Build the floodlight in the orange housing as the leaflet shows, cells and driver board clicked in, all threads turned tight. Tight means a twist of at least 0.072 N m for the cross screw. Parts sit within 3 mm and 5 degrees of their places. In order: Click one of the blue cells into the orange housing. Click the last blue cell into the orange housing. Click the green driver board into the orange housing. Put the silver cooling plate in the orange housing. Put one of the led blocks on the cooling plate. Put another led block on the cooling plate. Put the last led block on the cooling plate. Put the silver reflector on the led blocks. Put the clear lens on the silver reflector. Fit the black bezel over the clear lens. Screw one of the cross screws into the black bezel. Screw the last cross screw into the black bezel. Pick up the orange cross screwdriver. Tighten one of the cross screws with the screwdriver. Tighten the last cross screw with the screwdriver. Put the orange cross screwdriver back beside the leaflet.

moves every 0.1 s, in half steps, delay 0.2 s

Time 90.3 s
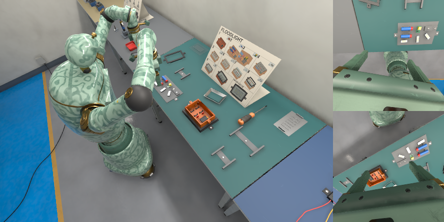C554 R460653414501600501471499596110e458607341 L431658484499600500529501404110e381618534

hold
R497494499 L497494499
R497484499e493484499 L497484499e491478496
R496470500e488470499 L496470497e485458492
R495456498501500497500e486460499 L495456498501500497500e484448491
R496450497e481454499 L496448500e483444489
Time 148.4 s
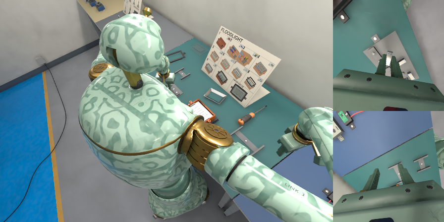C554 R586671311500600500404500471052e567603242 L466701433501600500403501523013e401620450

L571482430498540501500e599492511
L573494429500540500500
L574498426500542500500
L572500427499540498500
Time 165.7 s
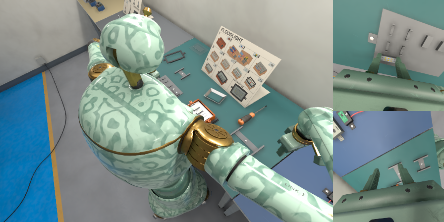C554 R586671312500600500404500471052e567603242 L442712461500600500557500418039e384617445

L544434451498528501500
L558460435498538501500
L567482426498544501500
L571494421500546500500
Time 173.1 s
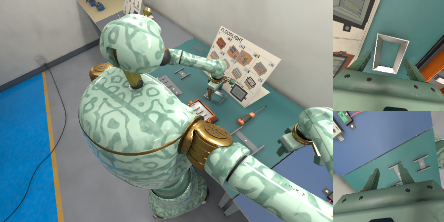C554 R586671311500600500404500471052e567603242 L538713420500600500432500427094e470632428

hold
L498500501500500500483
hold
hold
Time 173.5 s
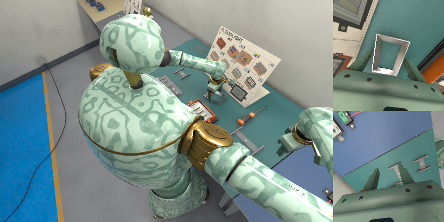C554 R586671311500600500404500471052e567603242 L538714420500600500432500427094e470633427

hold
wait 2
L499474498
L499446498
L499420498e496448522
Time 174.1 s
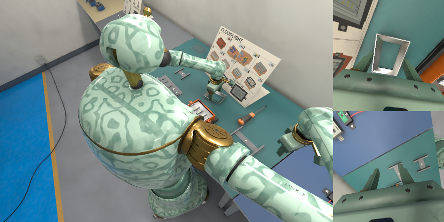C554 R586671311500600500404500471052e567603242 L538714420500600500432500427079e470633427

L494410494e494438523
L476422472500506500500
L455448447500512500500
L442474431499516503500
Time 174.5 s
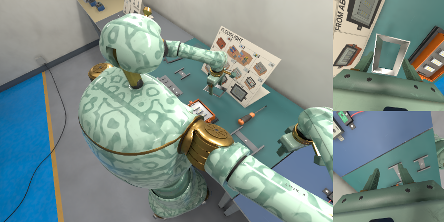C554 R586671311500600500404500471052e567603242 L537697419501600500431501427079e469623432

L435490421499520503500
L431500419499520503500
L431504419499518503500
L434512424499518503500
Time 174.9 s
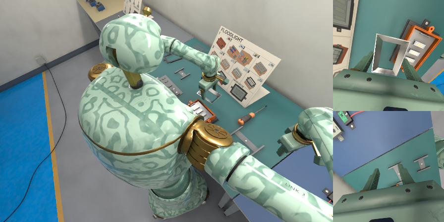C554 R586671311500600500404500471052e567603242 L526692406501600500424501435079e463617437

L444524435498516501500
L463538456498510501500
L483542482
L495526496
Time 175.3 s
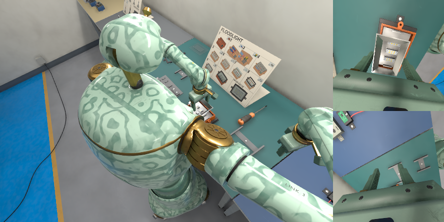C554 R586671311500600500404500471052e567603242 L511695389500600500416500446079e462618438

L499508498
L499500498
hold
hold
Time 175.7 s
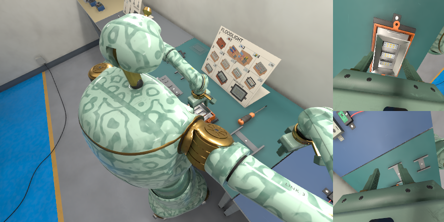C554 R586671311500600500404500471052e567603242 L510700388500600500415500447079e463622437

L500502500
L500506500500502500500
L500510500
L500510500
L500510500
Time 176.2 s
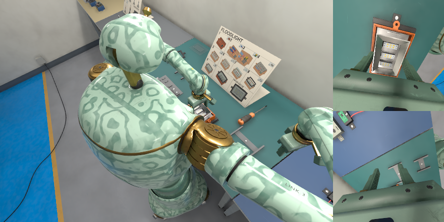C554 R586671311500600500404500471052e567603242 L510701388500600500415500447079e463623437

L500508500502500499500
hold
hold
L497500499500500500505
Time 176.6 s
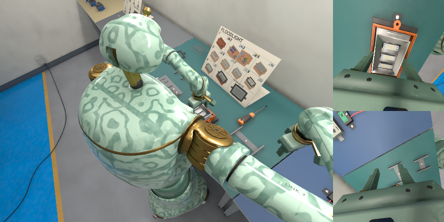C554 R586671311500600500404500471052e567603242 L511703388500600500415500448079e463624436

hold
hold
hold
L500500500
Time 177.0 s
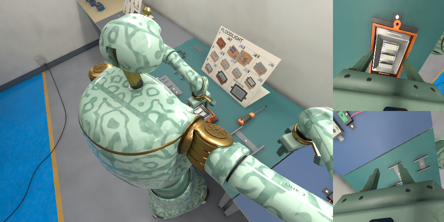C554 R586671311500600500404500471052e567603242 L510703388500600500415500448084e463624436

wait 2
L500482500
L500464500
L500458500
L497466499
L497480499
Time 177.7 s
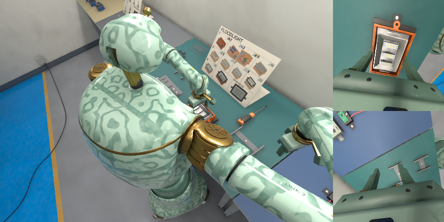C554 R586671311500600500404500471052e567603242 L511699388500600500415500448084e463621437

L500492500
hold
hold
hold
